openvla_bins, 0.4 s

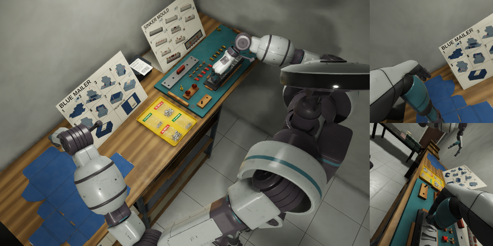R 172 -241 1662, -21 46 87, -77 47 -43, 0, tips 21 48 153, 24 71 155, 9 56 78. L -443 105 1195, -3 54 84, 86 45 -26, 119, tips 21 13 152, 30 -130 154, 6 -130 154. Base. Camera 1342, 3 -54 -84

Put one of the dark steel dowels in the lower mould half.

128 129 131 128 128 128 0 129 128 128 128 128 128 128 128 128 128 128 128 128 128 128 255 128 128 128 128 128 128 128 128 128 128 128 128
